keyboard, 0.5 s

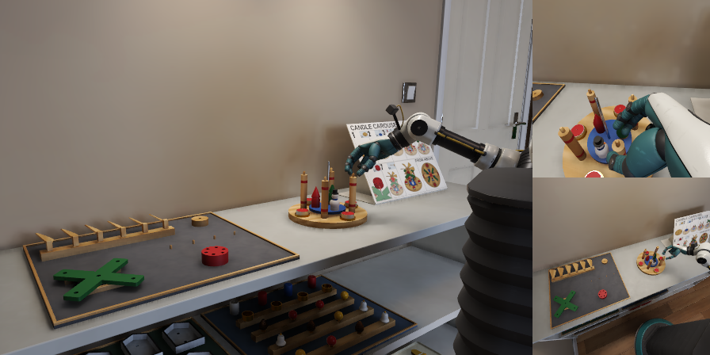R 264 235 1253, -58 74 -33, -49 0 87, 30, tips 15 24 124, 24 70 126, 7 70 125, -10 40 66, -21 39 59. Base. Camera 1205, 0 20 98, 100 0 0

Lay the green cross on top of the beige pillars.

> a1 r11 z3 thumb 0 -5 1 index -1 6 1 middle -1 -5 -3
